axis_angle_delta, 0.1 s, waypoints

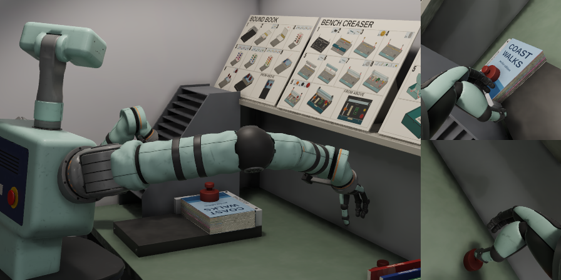R 676 -386 983, 14 3 -99, 98 15 14, 44, tips 12 11 104, 18 67 106, 3 68 105. L 486 169 999, 0 0 -100, -98 20 0, 44, tips 12 -11 104, 18 -67 105, 3 -68 105. Base. Camera -561 -1433 1507, 59 78 -20, 80 -60 0

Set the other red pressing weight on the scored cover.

right position: 2.6 -3.2 -2.0; rotation: 0.25 -0.07 -0.97 22.2; gripper: 4.5; thumb: 0.0 0.0 0.0; index: 0.0 0.0 0.0; middle: 0.0 0.0 0.0
left position: 0.1 0.0 -0.1; rotation: -0.45 0.56 0.69 0.9; gripper: 4.3; thumb: 0.0 0.0 0.0; index: -0.1 -0.1 0.0; middle: 0.0 0.0 0.0
base: 0.1 0.0 0.0
